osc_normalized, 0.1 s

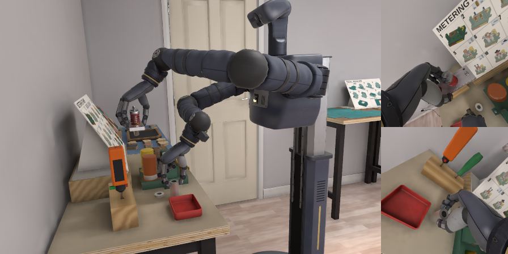R 516 135 62, 0 0 -100, 100 1 0, 28, tips 15 24 125, 24 66 125, 6 68 126, -10 43 56, -22 42 51. L 625 106 272, 0 0 -100, -100 -1 0, 38, tips 15 -21 125, 21 -74 125, 4 -74 125, -12 -74 122, -28 -70 109. Base. Camera 644 990 426, -22 -95 -20, -97 23 -5

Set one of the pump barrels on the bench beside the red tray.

[-0.002, -0.082, 0.088, 0.000, 0.000, 0.027, 0.30, 0.000, -0.036, 0.000, 0.000, 0.036, 0.000, 0.000, 0.036, 0.006, 0.000, 0.000, 0.000, -0.002, 0.000, 0.006, 0.000, 0.000, 0.000, 0.000, 0.000, 0.000, 0.51, 0.000, 0.000, 0.000, 0.000, 0.000, 0.000, 0.000, 0.000, 0.000, 0.000, 0.000, 0.000, 0.000, 0.000, 0.000, 0.000, 0.000, 0.000]
